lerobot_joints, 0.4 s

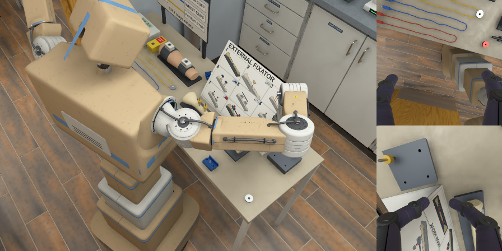R joints 108 68 -120 100 -72 6 -24, 347 -459 123, 2 6 -100, -82 57 1, 30, tips 0 -23 146, 0 23 147. L joints 146 41 -118 126 -75 39 -100, 299 281 327, 0 0 -100, 0 -100 0, 126, tips 0 75 146, 0 -74 147. Torso joints 589. Base. Camera -402 -587 1215, 47 33 -82, 57 -82 0
{"right_j1.pos": 107.9, "right_j2.pos": 67.7, "right_j3.pos": -120.5, "right_j4.pos": 100.1, "right_j5.pos": -71.9, "right_j6.pos": 5.9, "right_j7.pos": -24.0, "right_grip.pos": 23, "right_thumb_x.pos": 0.0, "right_thumb_y.pos": -23.4, "right_thumb_z.pos": 145.9, "right_index_x.pos": 0.0, "right_index_y.pos": 22.8, "right_index_z.pos": 146.6, "left_j1.pos": 145.9, "left_j2.pos": 41.1, "left_j3.pos": -118.3, "left_j4.pos": 126.4, "left_j5.pos": -75.3, "left_j6.pos": 38.7, "left_j7.pos": -100.1, "left_grip.pos": 100, "left_thumb_x.pos": 0.0, "left_thumb_y.pos": 74.6, "left_thumb_z.pos": 146.0, "left_index_x.pos": 0.0, "left_index_y.pos": -74.1, "left_index_z.pos": 146.5, "t1.pos": 589.4, "forward.pos": 0.0, "left.pos": 0.0, "turn_left.pos": 0.0}

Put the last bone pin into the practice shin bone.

{"right_j1.pos": 103.0, "right_j2.pos": 59.5, "right_j3.pos": -123.9, "right_j4.pos": 68.2, "right_j5.pos": -69.9, "right_j6.pos": 14.8, "right_j7.pos": -45.9, "right_grip.pos": 24, "right_thumb_x.pos": 0.0, "right_thumb_y.pos": -23.2, "right_thumb_z.pos": 145.9, "right_index_x.pos": 0.0, "right_index_y.pos": 22.6, "right_index_z.pos": 146.5, "left_j1.pos": 145.9, "left_j2.pos": 41.1, "left_j3.pos": -118.3, "left_j4.pos": 126.4, "left_j5.pos": -75.3, "left_j6.pos": 38.6, "left_j7.pos": -100.1, "left_grip.pos": 100, "left_thumb_x.pos": 0.0, "left_thumb_y.pos": 74.6, "left_thumb_z.pos": 146.0, "left_index_x.pos": 0.0, "left_index_y.pos": -74.1, "left_index_z.pos": 146.5, "t1.pos": 589.4, "forward.pos": 0.0, "left.pos": 0.0, "turn_left.pos": 0.0}
